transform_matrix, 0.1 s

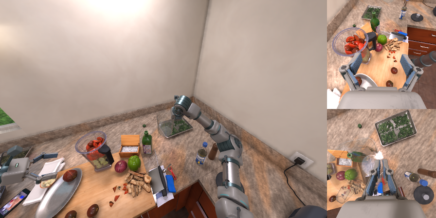R 559 -342 401, 54 -12 -83, -29 -95 -6, 5. L 501 269 396, 19 -82 -54, -98 -21 -4, 96. Base. Camera 72 -44 861, 75 -35 -56, -42 -91 0
right matrix: 0.790 -0.291 0.540 0.559 -0.273 -0.955 -0.115 -0.342 0.549 -0.057 -0.834 0.401; gripper: 0.005
left matrix: 0.080 -0.978 0.193 0.501 -0.533 -0.206 -0.821 0.269 0.842 -0.037 -0.538 0.396; gripper: 0.096
base: 0.000 0.000 0.000

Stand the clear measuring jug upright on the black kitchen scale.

right matrix: 0.790 -0.292 0.540 0.560 -0.276 -0.955 -0.112 -0.342 0.548 -0.061 -0.834 0.401; gripper: 0.000
left matrix: 0.079 -0.978 0.193 0.502 -0.533 -0.205 -0.821 0.268 0.843 -0.037 -0.537 0.396
base: -0.004 0.036 0.006
